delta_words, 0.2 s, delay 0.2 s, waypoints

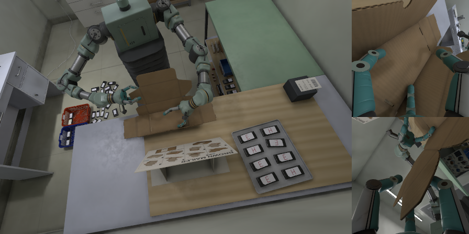R -311 773 516, 100 -3 5, -4 27 96, 40, tips 0 -28 147, 25 14 147, -25 13 147. L -129 895 428, -76 64 -12, -63 -77 -10, 119, tips 0 68 147, 58 -32 147, -59 -33 146. Base. Camera 1785, -12 90 42, 99 13 0

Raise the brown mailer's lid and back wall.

R left 8 down 28 away 52 tipnear 21 ccw 2 tipright 2 close 1t500499500i499498499m500500500 L right 1 down 14 away 1 tipaway 0 open 16t500500500i508482495m501485498 B500500500
